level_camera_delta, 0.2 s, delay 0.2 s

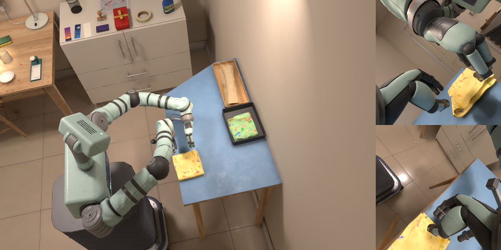R -208 1554 812, 24 83 -51, -11 54 83, 21, tips 13 23 104, 18 57 105, 3 56 105. L -119 1544 832, 14 82 -55, -15 57 81, 22, tips 13 -22 105, 18 -56 106, 3 -56 105. Base. Camera 1616, -7 85 52, 100 9 0

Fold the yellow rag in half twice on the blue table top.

R500491501500500500501t500499500i500500500m500501500 L500491500500500500499t500500500i500500500m500499500 B500500500
